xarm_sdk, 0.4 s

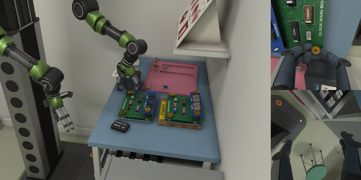R 147 -205 783, 26 -13 -96, 70 -65 28, 126, tips 0 -75 146, 12 74 147, -12 74 147. L 411 24 848, 16 -1 -99, -98 9 -16, 22, tips 0 21 146, 12 -18 146, -12 -19 146. Base. Camera 600 -1062 1503, -13 85 -51, 99 15 2
right.set_servo_cartesian([146.8, -205.3, 782.7, 163.8, -4.3, 48.4])
right.set_gripper_position(850)
right.move_thumb(0.0, -74.9, 145.6)
right.move_index(11.5, 73.7, 146.7)
right.move_middle(-11.5, 73.7, 146.7)
left.set_servo_cartesian([411.3, 23.6, 848.1, -170.6, 0.2, -95.3])
left.set_gripper_position(150)
left.move_thumb(0.0, 20.8, 145.6)
left.move_index(11.5, -18.3, 145.9)
left.move_middle(-11.5, -18.6, 145.9)
base.move(0.0, 0.0, 0.0)

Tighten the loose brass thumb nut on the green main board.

right.set_servo_cartesian([146.6, -205.1, 782.8, 163.8, -4.3, 48.4])
right.move_index(11.5, 73.6, 146.7)
right.move_middle(-11.5, 73.6, 146.7)
left.set_servo_cartesian([411.7, 21.7, 848.2, -170.7, 0.0, -41.0])
left.set_gripper_position(155)
left.move_thumb(0.0, 21.1, 145.9)
left.move_index(11.5, -19.6, 146.9)
left.move_middle(-11.5, -19.6, 145.9)
